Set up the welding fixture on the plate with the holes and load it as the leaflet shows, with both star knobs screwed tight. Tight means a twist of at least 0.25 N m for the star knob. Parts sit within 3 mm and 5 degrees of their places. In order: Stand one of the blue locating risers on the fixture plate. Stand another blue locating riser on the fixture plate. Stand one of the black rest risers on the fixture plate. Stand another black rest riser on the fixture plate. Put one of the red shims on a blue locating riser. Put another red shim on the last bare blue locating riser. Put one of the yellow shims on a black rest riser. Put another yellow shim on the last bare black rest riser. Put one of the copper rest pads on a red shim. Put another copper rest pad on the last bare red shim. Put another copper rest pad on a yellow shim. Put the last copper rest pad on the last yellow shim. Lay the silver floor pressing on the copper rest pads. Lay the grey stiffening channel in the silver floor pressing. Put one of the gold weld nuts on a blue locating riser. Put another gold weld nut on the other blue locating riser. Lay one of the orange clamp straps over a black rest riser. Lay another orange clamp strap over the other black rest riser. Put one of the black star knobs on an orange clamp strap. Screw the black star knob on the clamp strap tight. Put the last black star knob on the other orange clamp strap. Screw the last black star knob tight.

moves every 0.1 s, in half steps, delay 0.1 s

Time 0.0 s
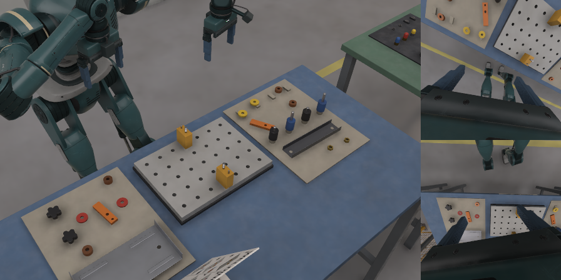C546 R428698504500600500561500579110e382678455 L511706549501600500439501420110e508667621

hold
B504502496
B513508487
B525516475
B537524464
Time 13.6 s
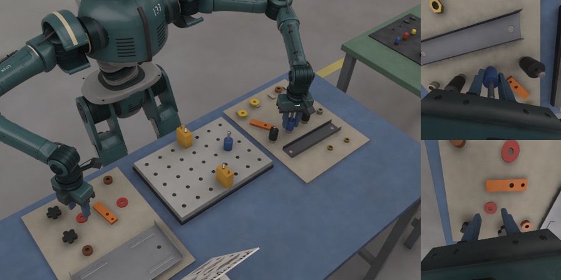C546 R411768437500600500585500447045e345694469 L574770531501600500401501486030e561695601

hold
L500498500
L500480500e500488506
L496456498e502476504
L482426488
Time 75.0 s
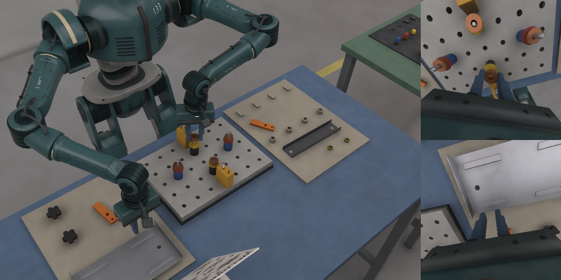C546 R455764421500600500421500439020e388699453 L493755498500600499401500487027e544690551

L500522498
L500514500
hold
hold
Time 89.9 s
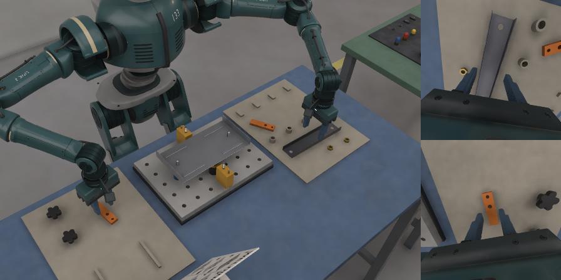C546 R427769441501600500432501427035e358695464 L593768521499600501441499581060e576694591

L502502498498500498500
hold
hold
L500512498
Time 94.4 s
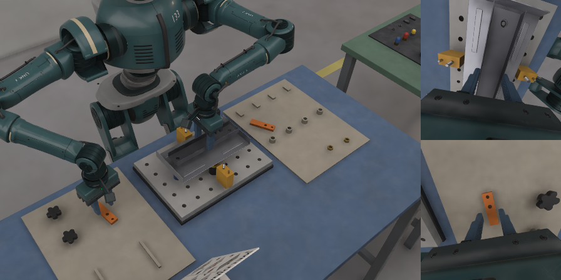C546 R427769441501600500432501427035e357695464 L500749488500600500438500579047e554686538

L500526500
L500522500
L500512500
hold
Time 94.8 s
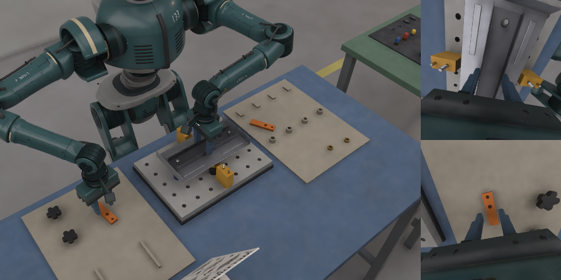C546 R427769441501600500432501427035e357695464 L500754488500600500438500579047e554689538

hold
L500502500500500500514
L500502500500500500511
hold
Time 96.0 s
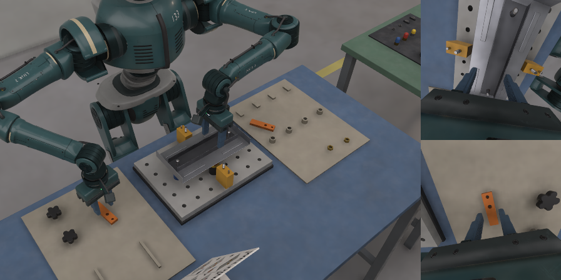C546 R427769441501600500432501427035e358695464 L510745490500600500434500575059e560684545

L612502527502462500500
L612504527500458500495
L612504527500456498500e531500568
L612508527500456498496e525500564
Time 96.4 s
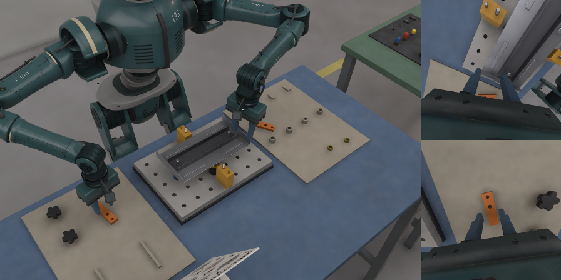C546 R427769441501600500432501427035e358695464 L532745496499600500417499556042e569685561

L612512527500456498500e521504562
L610520529500456500495e517510558
L610524527500456500500e513512552
L608526527502456500497e510514542
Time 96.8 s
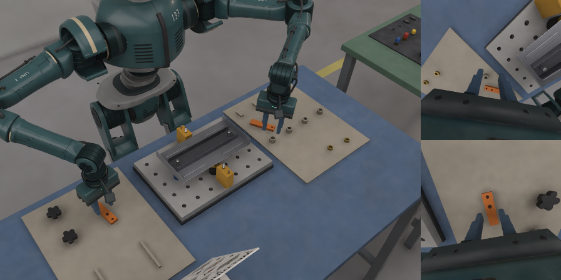C546 R427769441501600500432501427035e358695464 L555747502500600500404500528033e574686574

L608530527502456500500e508514536
Re500500500 L608530527500456498500e506510528
L608532527500456498500
L606530527500456498500
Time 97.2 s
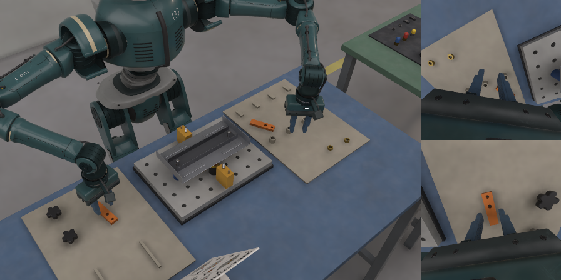C546 R427769441501600500432501427035e358694464 L578753508499600500400499496030e575688582

L606528525500456500500
L606530527500458500500
L606532527500462498500
L604534525500468498500
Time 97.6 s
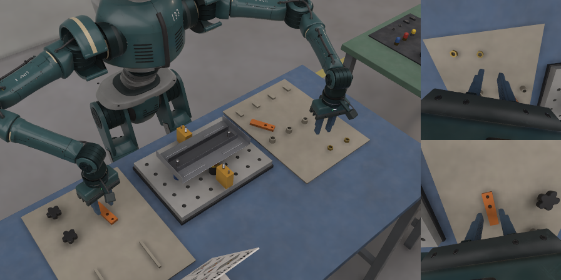C546 R427769441501600500432501427035e358695464 L597758513499600500405499469030e576692583

L598538525500478500500e492518462
L580540521500486500500
L552534513
L524524504
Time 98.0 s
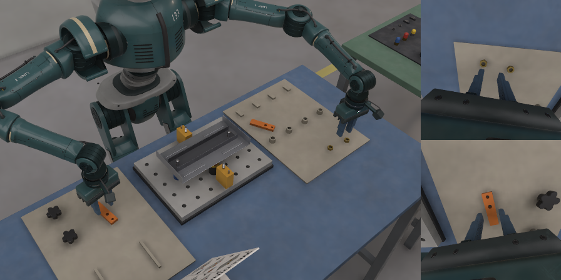C546 R427769441501600500432501427035e358695464 L620766519499600500414499449030e574697576

L508510500
hold
hold
hold
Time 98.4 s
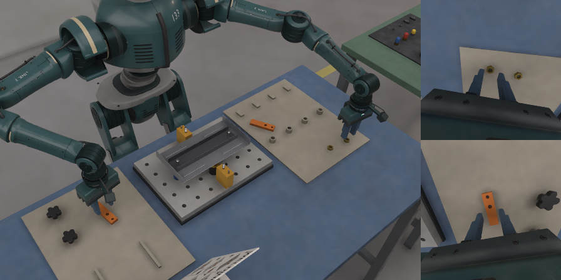C546 R427769441501600500432501427035e358695464 L623769520499600500414499449030e573699573

hold
hold
L500500498
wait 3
L502512500
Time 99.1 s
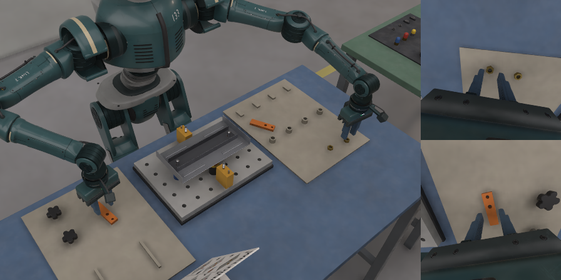C546 R427769441501600500432501427035e358695464 L623769520500600500414500449030e573699573

L502524502
L502530502500502498500
L502526502500502498470
L500518500
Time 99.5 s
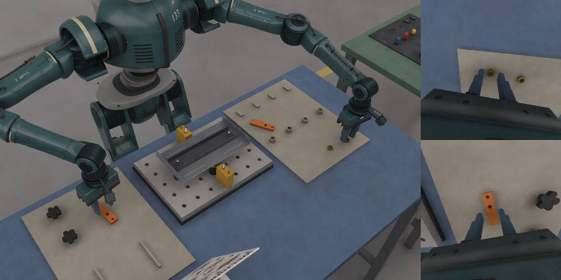C546 R427769441501600500432501427035e358695464 L623774520500600500414500449030e573701572

hold
hold
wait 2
L500498500
L496482500
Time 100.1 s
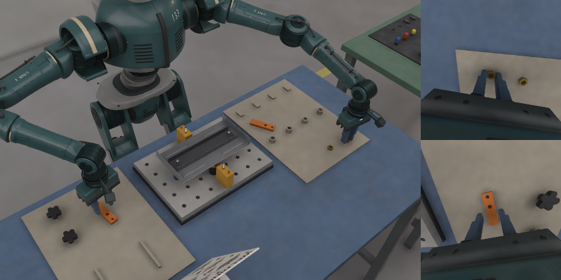C546 R427769441501600500432501427035e358695464 L623775520500600500414500450019e573702572

L488462498
L458446492500498500500
L426444487
L404450485500498500500e511462554
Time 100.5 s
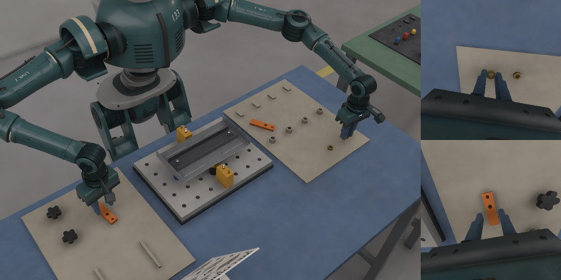C546 R427769441501600500432501427035e358695464 L621770520501600500414500449019e574698577

L394460485500496502500e508468538
L390468483
L390470483500496502500
L390470483500494502500
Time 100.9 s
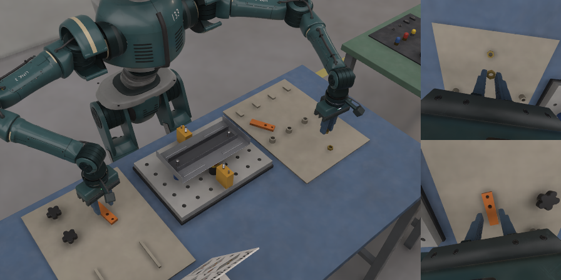C546 R427769441501600500432501427035e358694464 L599760516501600500415500447019e576692586

L390468483500494502500
L390470483502494502500e498482488
L388470483e498482480
L388470483500496500500e496482474
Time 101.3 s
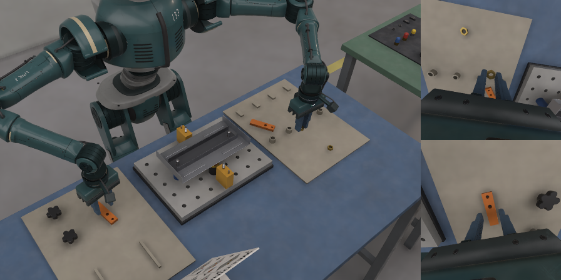C546 R427769441501600500432501427035e358694464 L576754512500600500417500444019e576689586

L388470483500496500500e494482466
L390470483500494502500
L390470481
L390476483500496502500
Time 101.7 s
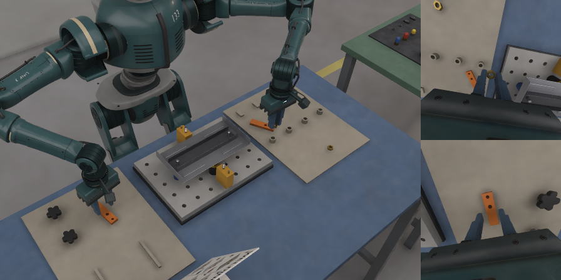C546 R427769441501600500432501427035e358695464 L553748509501600500419501441019e575685579

L388480483500496502500
L390492485500496502500
L398504485e475490434
L428518489e477498446
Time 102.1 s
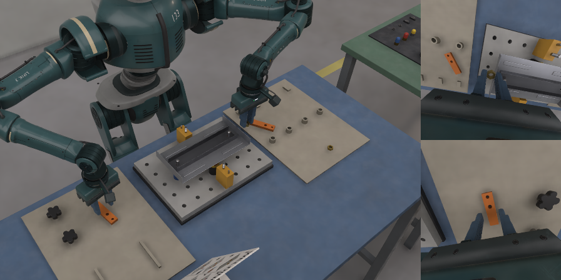C546 R427769441501600500432501427035e358695464 L530744505500600500421500439019e571683567

L460524494
L486518498
L496506500500500500500
L500500500
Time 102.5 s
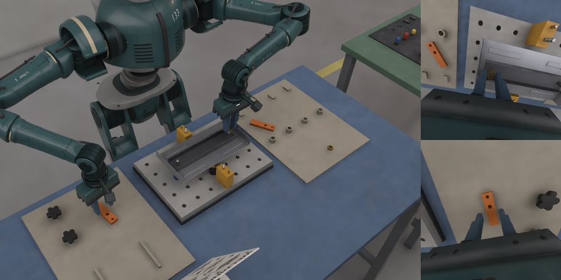C546 R427769441501600500432501427035e358695464 L520748503500600500421500439019e568684559

hold
L502502500
L502510502500502500500
L500518504500504500500
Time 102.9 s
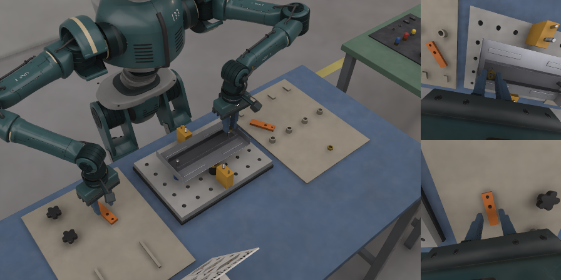C546 R427769441501600500432501427035e358695464 L520748503500600500421500439019e568684559

L498524502
L500526500
L500524500
L500520500
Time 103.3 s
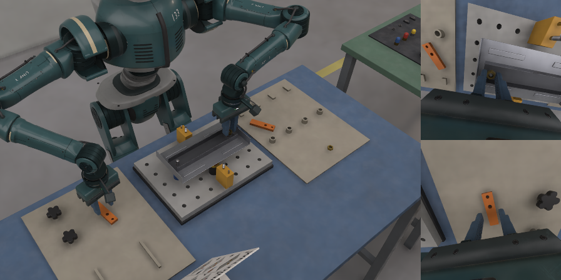C546 R427769441501600500432501427035e358695464 L520753504500600500420500440019e568686559

L500512500
hold
L500504500
hold
L500500500
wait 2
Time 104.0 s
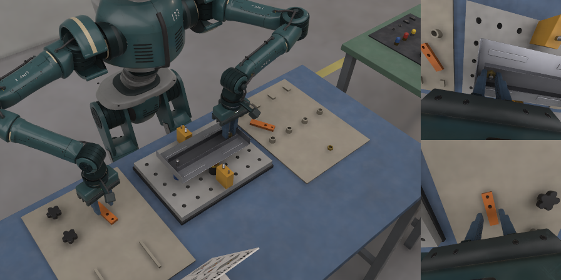C546 R427769441501600500432501427035e358695464 L520755504500600500420500440019e568688559

hold
L500500500500500500514
L500500500500500500508
hold
hold
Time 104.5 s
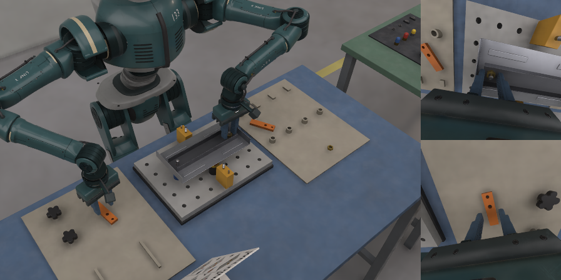C546 R427769441501600500432501427035e358695464 L520755504500600500420500440027e568688559

hold
L500486500
L504470500
L530456500500498500500
L562452505500496500500
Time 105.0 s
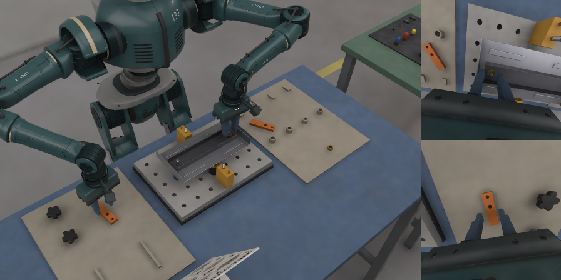C546 R427769441501600500432501427035e358695464 L521751504500600500420500440027e569686559

L590464507500492500500
L604482507500488500505
L610506507500486500500
L608522507500486500500e514508548
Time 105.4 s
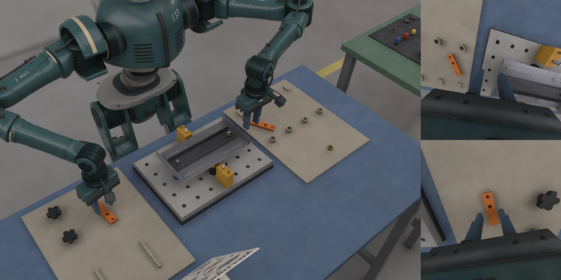C546 R427769441501600500432501427035e358695464 L536745505500600500423500436030e573684570

L606532507500486500497e510512538
L606534507500484498500e508512534
L606536509500484498500
L606534507500486500500
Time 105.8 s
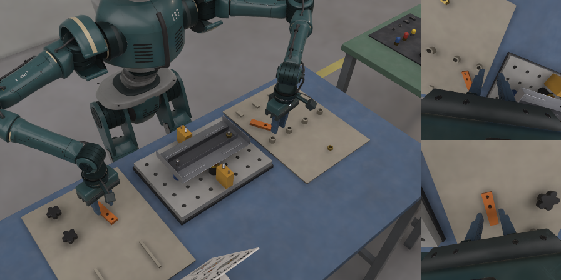C546 R427769441501600500432501427035e358695464 L561751507500600500432500427029e575686579

L606534507500486500500
L606534507500486498500
L604534507500486498500
L604536507500486500500
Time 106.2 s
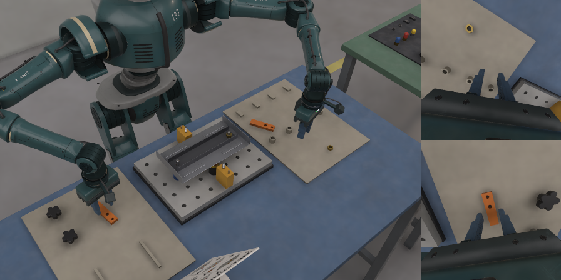C546 R427769441501600500432501427035e358695464 L583758509500600500439500421029e575690582

L600538507500488500500e496518478
L592542507500490498500e494516472
L568538505
L540534502
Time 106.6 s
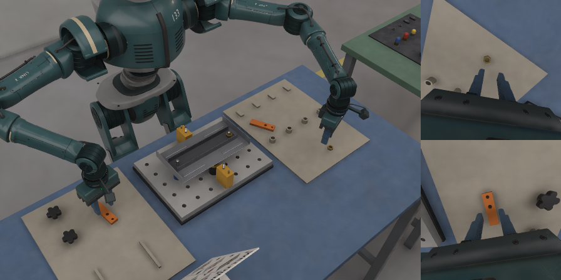C546 R427769441501600500432501427035e358695464 L601765510499600500445500416029e575694578

L518520500
hold
L500500498
hold
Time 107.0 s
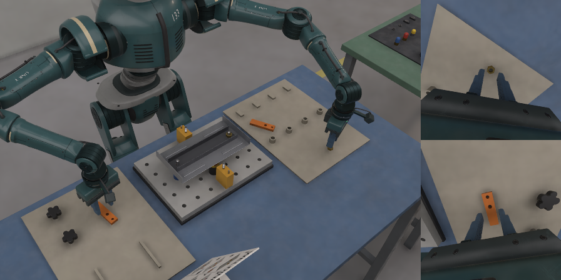C546 R427769441501600500432501427035e358695464 L607770511500600500446500416029e574697575

hold
L500510498500502500500
L500524498500506500500
L500530500
L500528502500502500471
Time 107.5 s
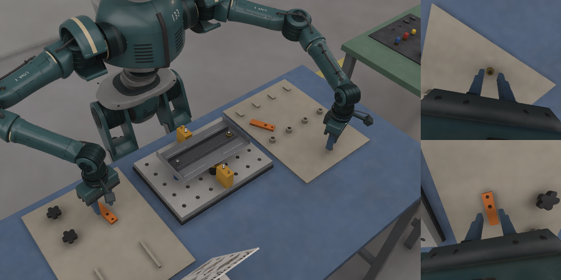C546 R427769441501600500432501427035e358695464 L607773510500600500444500417029e574698574

L500520500
hold
hold
L500502500
